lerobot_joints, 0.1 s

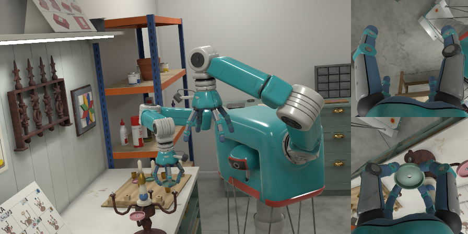R joints 94 43 -72 110 100 -90 103, 387 -86 231, 0 0 -100, 96 -28 0, 50, tips 0 -32 122, 31 0 122, 0 32 122, -32 0 123. L joints 119 72 -72 92 -55 115 -34, 384 274 490, 0 0 -100, 0 -100 0, 126, tips 0 73 123, 73 0 123, 0 -73 123, -73 0 123. Torso joints 450. Base. Camera 891 1271 774, -37 -91 -20, -91 39 -9
{"right_j1.pos": 94.0, "right_j2.pos": 42.6, "right_j3.pos": -72.4, "right_j4.pos": 109.6, "right_j5.pos": 99.8, "right_j6.pos": -89.6, "right_j7.pos": 102.5, "right_grip.pos": 40, "right_thumb_x.pos": 0.0, "right_thumb_y.pos": -31.7, "right_thumb_z.pos": 122.5, "right_index_x.pos": 31.2, "right_index_y.pos": 0.0, "right_index_z.pos": 122.3, "right_middle_x.pos": 0.0, "right_middle_y.pos": 32.0, "right_middle_z.pos": 122.3, "right_ring_x.pos": -31.7, "right_ring_y.pos": 0.0, "right_ring_z.pos": 122.6, "left_j1.pos": 119.2, "left_j2.pos": 71.7, "left_j3.pos": -71.6, "left_j4.pos": 92.1, "left_j5.pos": -55.1, "left_j6.pos": 115.4, "left_j7.pos": -34.5, "left_grip.pos": 100, "left_thumb_x.pos": 0.0, "left_thumb_y.pos": 72.7, "left_thumb_z.pos": 123.1, "left_index_x.pos": 72.8, "left_index_y.pos": 0.0, "left_index_z.pos": 123.1, "left_middle_x.pos": 0.0, "left_middle_y.pos": -72.8, "left_middle_z.pos": 123.1, "left_ring_x.pos": -72.8, "left_ring_y.pos": 0.0, "left_ring_z.pos": 123.1, "t1.pos": 450.1, "forward.pos": 0.0, "left.pos": 0.0, "turn_left.pos": 0.0}

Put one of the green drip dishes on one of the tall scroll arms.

{"right_j1.pos": 94.2, "right_j2.pos": 42.3, "right_j3.pos": -72.6, "right_j4.pos": 110.4, "right_j5.pos": 99.1, "right_j6.pos": -89.3, "right_j7.pos": 103.6, "right_grip.pos": 28, "right_thumb_x.pos": 0.0, "right_thumb_y.pos": -21.3, "right_thumb_z.pos": 119.6, "right_index_x.pos": 14.9, "right_index_y.pos": 0.0, "right_index_z.pos": 117.0, "right_middle_x.pos": 0.0, "right_middle_y.pos": 15.5, "right_middle_z.pos": 117.0, "right_ring_x.pos": -15.4, "right_ring_y.pos": 0.0, "right_ring_z.pos": 117.3, "left_j1.pos": 119.2, "left_j2.pos": 71.7, "left_j3.pos": -71.6, "left_j4.pos": 92.2, "left_j5.pos": -55.1, "left_j6.pos": 115.4, "left_j7.pos": -34.5, "left_grip.pos": 100, "left_thumb_x.pos": 0.0, "left_thumb_y.pos": 72.7, "left_thumb_z.pos": 123.1, "left_index_x.pos": 72.8, "left_index_y.pos": 0.0, "left_index_z.pos": 123.1, "left_middle_x.pos": 0.0, "left_middle_y.pos": -72.8, "left_middle_z.pos": 123.1, "left_ring_x.pos": -72.8, "left_ring_y.pos": 0.0, "left_ring_z.pos": 123.1, "t1.pos": 450.1, "forward.pos": 0.0, "left.pos": 0.0, "turn_left.pos": 0.0}
